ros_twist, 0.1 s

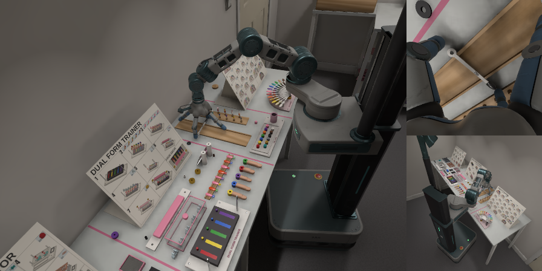R 618 -48 800, 0 0 -100, -29 -96 0, 141, tips 0 -80 157, 124 0 138, 0 80 157, -124 0 139. Base. Camera 405 1003 1721, 15 -72 -68, -99 -11 -10

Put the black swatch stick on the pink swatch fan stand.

twist: {linear: {x: 0.009, y: 0.009, z: -0.007}, angular: {x: 0.00, y: 0.00, z: 0.00}}
gripper: {position: 0.141}
thumb: {thumb_x: 0.000, thumb_y: 0.000, thumb_z: 0.000}
index: {index_x: 0.000, index_y: 0.000, index_z: 0.000}
middle: {middle_x: 0.000, middle_y: 0.000, middle_z: 0.000}
ring: {ring_x: 0.000, ring_y: 0.000, ring_z: 0.000}
cmd_vel: {linear: {x: 0.000, y: 0.000}, angular: {z: 0.00}}
